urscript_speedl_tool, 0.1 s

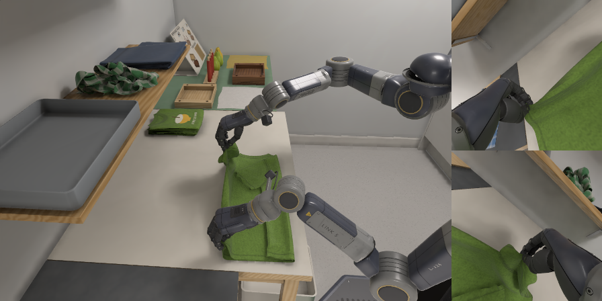R -9 567 832, -21 98 0, -98 -21 2, 0, tips 15 49 121, 23 55 126, 5 55 126, -12 48 121, -27 50 109. L -19 643 515, -21 98 1, 98 21 -6, 0, tips 11 -49 121, 22 -55 125, 4 -60 126, -12 -51 122, -27 -54 109. Base. Camera 1505, -1 57 82, 100 2 0

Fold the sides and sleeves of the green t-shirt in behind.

speedl(in_tool([0.002, 0.053, 0.024, 0.09, 0.06, -0.26]), a=5) # right
rq_move(255) # right
set_thumb([0.000, 0.000, 0.000]) # right
set_index([0.000, 0.000, 0.000]) # right
set_middle([0.000, 0.000, 0.000]) # right
set_ring([0.000, 0.000, 0.000]) # right
set_little([0.000, 0.000, 0.000]) # right
speedl(in_tool([0.002, -0.018, 0.004, -0.11, 0.00, 0.00]), a=5) # left
rq_move(255) # left
set_thumb([0.000, 0.000, 0.000]) # left
set_index([0.000, 0.000, 0.000]) # left
set_middle([0.000, 0.000, 0.000]) # left
set_ring([0.000, 0.000, 0.000]) # left
set_little([0.000, 0.000, 0.000]) # left
set_base([0.000, 0.000, 0.00])
